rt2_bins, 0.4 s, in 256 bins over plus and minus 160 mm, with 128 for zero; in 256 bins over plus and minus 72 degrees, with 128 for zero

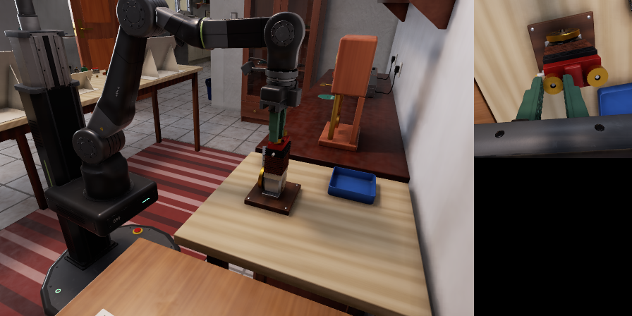R 641 69 192, 0 0 -100, 1 100 0, 23. Base. Camera 871 -540 448, -43 78 -45, 87 49 2

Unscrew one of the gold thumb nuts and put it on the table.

0 128 128 128 128 128 128 167 128 128 128
